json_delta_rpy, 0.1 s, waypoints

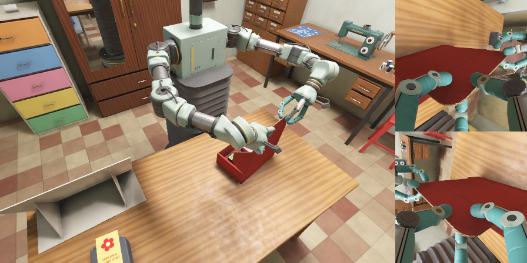R 615 -84 299, -13 75 -65, -32 -65 -69, 30, tips 0 -23 147, 20 12 147, -19 12 147. L 591 82 299, 8 -76 -64, 49 -53 69, 30, tips 0 23 147, 20 -12 147, -20 -11 147. Base. Camera 926 -585 876, -58 39 -71, 55 83 1

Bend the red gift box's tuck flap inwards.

{"right": {"position": {"x": -3.0, "y": 21.7, "z": -19.9}, "rotation": {"roll": 0.8, "pitch": -11.4, "yaw": 8.6}, "thumb": {"thumb_x": 0.0, "thumb_y": 0.7, "thumb_z": -0.9}, "index": {"index_x": -0.1, "index_y": 0.3, "index_z": 0.7}, "middle": {"middle_x": 0.1, "middle_y": 0.0, "middle_z": 0.0}}, "left": {"position": {"x": 2.7, "y": -21.0, "z": -18.7}, "rotation": {"roll": 2.2, "pitch": -12.8, "yaw": -10.0}, "grip": 0.20, "thumb": {"thumb_x": 0.0, "thumb_y": -0.5, "thumb_z": 0.0}, "index": {"index_x": -0.1, "index_y": -0.5, "index_z": 0.0}, "middle": {"middle_x": 1.3, "middle_y": 0.4, "middle_z": -0.8}}, "base": {"forward": 0.1, "left": 0.2, "turn_left": 0.0}}
